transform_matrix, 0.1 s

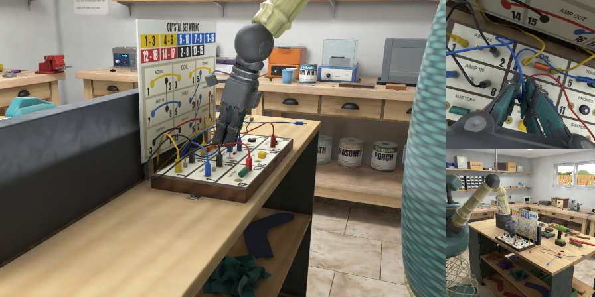R 643 -125 961, 27 6 -96, 28 -96 1, 11. Base. Camera 52 684 1219, 57 -77 -27, -80 -60 2
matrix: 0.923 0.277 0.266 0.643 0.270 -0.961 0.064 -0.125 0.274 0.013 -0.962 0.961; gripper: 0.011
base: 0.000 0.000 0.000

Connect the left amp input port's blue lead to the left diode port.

matrix: 0.922 0.277 0.268 0.642 0.270 -0.961 0.065 -0.125 0.276 0.013 -0.961 0.957; gripper: 0.002
